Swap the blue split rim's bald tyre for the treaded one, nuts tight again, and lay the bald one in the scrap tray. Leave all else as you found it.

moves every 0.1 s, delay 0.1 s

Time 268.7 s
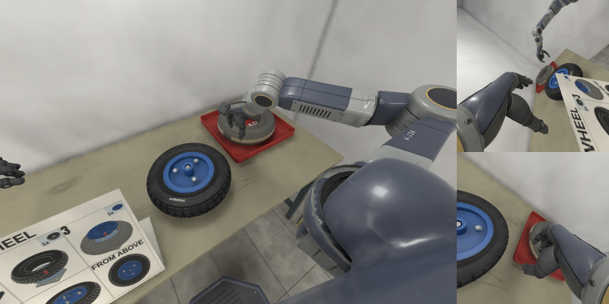C548 R503608367500600500454500589033t515514624i515580625m506544574r490540566l478539560e590556317 L384583289525586545426547452096t515512623i521395625m504394625r487393622l471395602e380601208

hold
hold
hold
hold
hold
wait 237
done
